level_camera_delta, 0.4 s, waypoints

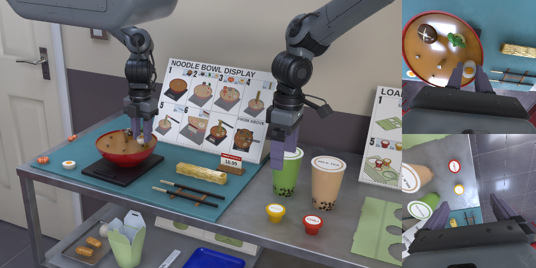R 199 478 962, 0 100 0, -46 0 -89, 94. L -174 573 1276, 0 100 1, 87 0 -50, 30. Base. Camera 1556, 0 40 91, 100 -1 0

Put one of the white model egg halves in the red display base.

R500500500 L499507501500501499470
